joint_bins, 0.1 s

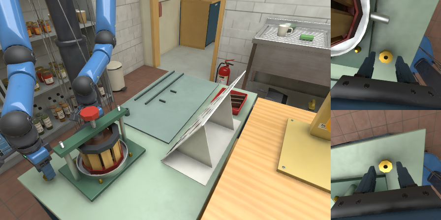R joints 11 29 53 0 -82 -123, 587 -318 841, 0 0 -100, -93 -37 0, 50. L joints -39 25 58 0 -84 151, 472 -96 839, 0 0 -100, -93 -37 0, 50. Torso joints 781. Base. Camera 1174 -204 1420, -66 45 -60, 57 82 -1

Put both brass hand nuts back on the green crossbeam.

128 130 120 128 134 128 135 128 129 123 128 132 128 135 128 128 128 128
